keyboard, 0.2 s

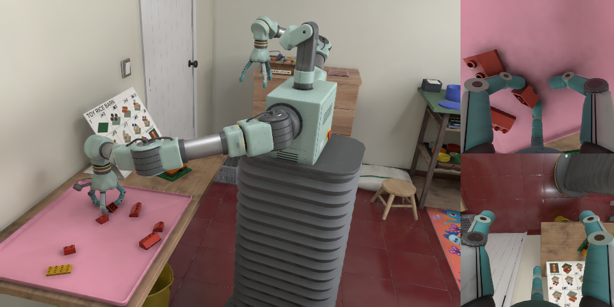R 143 445 1750, 0 100 0, -70 0 -71, 142, tips 0 -82 147, 71 41 147, -71 41 147. L -416 771 1162, 0 100 0, -93 0 38, 44, tips 0 29 133, 26 -15 133, -26 -15 133. Base. Camera 777, 1 42 91, 100 -3 0

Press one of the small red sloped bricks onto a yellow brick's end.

L> s1 x31 thumb 0 -13 -8 index -18 11 -13 middle 18 10 -13
